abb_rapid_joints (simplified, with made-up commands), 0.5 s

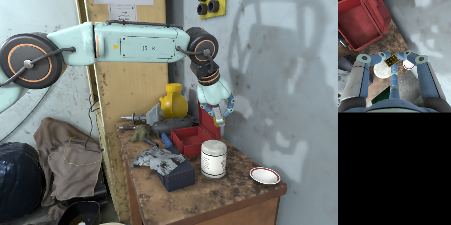R joints -17 38 42 13 61 52, 714 265 853, 33 37 -87, 76 -65 1, 20, tips 0 -19 146, 13 8 145, -17 9 146. Torso joints 14. Camera 563 -358 1084, -2 95 -32, 100 1 -4
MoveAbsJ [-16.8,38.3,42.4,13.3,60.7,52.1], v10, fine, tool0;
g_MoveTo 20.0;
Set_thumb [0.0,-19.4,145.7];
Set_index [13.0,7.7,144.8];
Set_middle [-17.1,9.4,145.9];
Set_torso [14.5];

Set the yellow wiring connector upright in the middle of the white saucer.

MoveAbsJ [-13.9,46.9,36.4,3.1,50.4,72.3], v300, fine, tool0;
g_MoveTo 3.9;
Set_thumb [0.0,-10.9,141.6];
Set_index [8.5,5.2,142.8];
Set_middle [-5.6,-1.7,138.4];
